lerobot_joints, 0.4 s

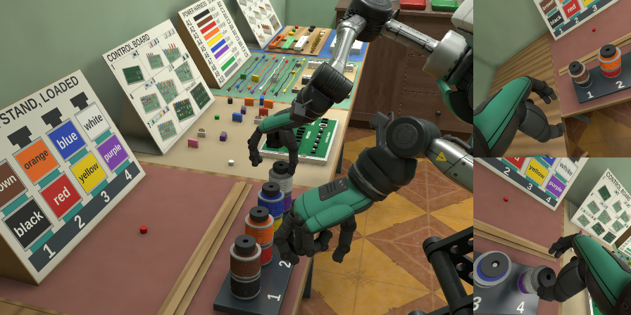R joints 129 26 -108 107 -106 89 -72, 537 -55 924, 0 -1 -100, 88 -47 0, 65, tips 15 6 124, 24 86 126, 6 86 125, -10 40 66, -21 39 59. L joints 112 86 -79 128 78 -77 43, 478 300 973, -1 -1 -100, -100 0 1, 47, tips 15 -16 124, 24 -77 126, 6 -77 125, -10 -40 65, -21 -39 59. Torso joints 158. Base. Camera 555 883 1436, 6 -88 -47, -100 -6 0
{"right_j1.pos": 129.0, "right_j2.pos": 26.0, "right_j3.pos": -107.5, "right_j4.pos": 107.2, "right_j5.pos": -105.7, "right_j6.pos": 89.1, "right_j7.pos": -72.5, "right_grip.pos": 68, "right_thumb_x.pos": 15.0, "right_thumb_y.pos": 6.1, "right_thumb_z.pos": 124.4, "right_index_x.pos": 23.7, "right_index_y.pos": 86.2, "right_index_z.pos": 125.8, "right_middle_x.pos": 6.4, "right_middle_y.pos": 85.9, "right_middle_z.pos": 125.3, "right_ring_x.pos": -9.7, "right_ring_y.pos": 39.9, "right_ring_z.pos": 66.0, "right_little_x.pos": -21.1, "right_little_y.pos": 38.8, "right_little_z.pos": 59.5, "left_j1.pos": 111.8, "left_j2.pos": 86.2, "left_j3.pos": -78.8, "left_j4.pos": 127.5, "left_j5.pos": 78.4, "left_j6.pos": -77.2, "left_j7.pos": 42.7, "left_grip.pos": 49, "left_thumb_x.pos": 15.2, "left_thumb_y.pos": -15.8, "left_thumb_z.pos": 124.3, "left_index_x.pos": 23.6, "left_index_y.pos": -77.4, "left_index_z.pos": 125.7, "left_middle_x.pos": 6.4, "left_middle_y.pos": -77.5, "left_middle_z.pos": 124.9, "left_ring_x.pos": -9.6, "left_ring_y.pos": -40.4, "left_ring_z.pos": 65.4, "left_little_x.pos": -20.9, "left_little_y.pos": -39.3, "left_little_z.pos": 59.1, "t1.pos": 158.4, "forward.pos": 0.0, "left.pos": 0.0, "turn_left.pos": 0.0}

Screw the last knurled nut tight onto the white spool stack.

{"right_j1.pos": 129.7, "right_j2.pos": 38.0, "right_j3.pos": -107.3, "right_j4.pos": 117.1, "right_j5.pos": -109.0, "right_j6.pos": 68.8, "right_j7.pos": -103.6, "right_grip.pos": 56, "right_thumb_x.pos": 14.8, "right_thumb_y.pos": 6.8, "right_thumb_z.pos": 124.1, "right_index_x.pos": 23.7, "right_index_y.pos": 74.6, "right_index_z.pos": 125.8, "right_middle_x.pos": 6.4, "right_middle_y.pos": 76.2, "right_middle_z.pos": 125.3, "right_ring_x.pos": -9.7, "right_ring_y.pos": 40.0, "right_ring_z.pos": 66.2, "right_little_x.pos": -21.0, "right_little_y.pos": 39.5, "right_little_z.pos": 58.6, "left_j1.pos": 111.9, "left_j2.pos": 86.2, "left_j3.pos": -78.7, "left_j4.pos": 127.4, "left_j5.pos": 78.5, "left_j6.pos": -77.3, "left_j7.pos": 42.7, "left_grip.pos": 48, "left_thumb_x.pos": 15.4, "left_thumb_y.pos": -16.0, "left_thumb_z.pos": 124.3, "left_index_x.pos": 23.5, "left_index_y.pos": -77.2, "left_index_z.pos": 125.7, "left_middle_x.pos": 6.4, "left_middle_y.pos": -77.6, "left_middle_z.pos": 124.9, "left_ring_x.pos": -9.6, "left_ring_y.pos": -40.4, "left_ring_z.pos": 65.4, "left_little_x.pos": -21.4, "left_little_y.pos": -39.4, "left_little_z.pos": 58.6, "t1.pos": 157.4, "forward.pos": 0.1, "left.pos": -0.1, "turn_left.pos": 0.0}
